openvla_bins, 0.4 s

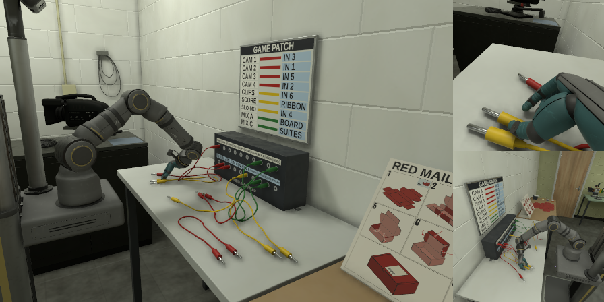R -282 119 1373, -58 81 3, -27 -23 94, 13, tips 17 20 104, 13 55 105, 6 36 62. Base. Camera 459, 1 -97 -24

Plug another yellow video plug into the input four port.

128 129 128 128 128 128 34 128 127 128 128 126 128 128 128 128 128 128 128
